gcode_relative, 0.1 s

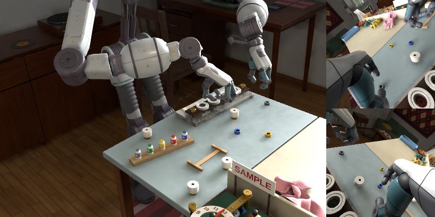R 629 -114 891, 0 0 -100, 94 34 0, 24, tips 24 26 133, 25 88 135, 8 54 93. L 640 136 869, -1 0 -100, -94 34 1, 25, tips 24 -26 134, 25 -88 135, 9 -55 93. Base. Camera 1503 -1176 1673, -65 57 -51, 68 73 -6

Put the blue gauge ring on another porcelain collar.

T1 G91 G1 X19.3 Y0.3 Z-11.5 A0.0 B0.0 C0.0 S21.5
T1 M100 (thumb) -1.0 -1.4 0.1
T1 M100 (index) -0.2 -1.9 0.2
T2 G91 G1 X11.2 Y5.9 Z-10.1 A0.0 B0.0 C0.0 S21.9
T2 M100 (thumb) 0.2 1.1 0.1
T2 M100 (index) -0.3 2.0 0.2
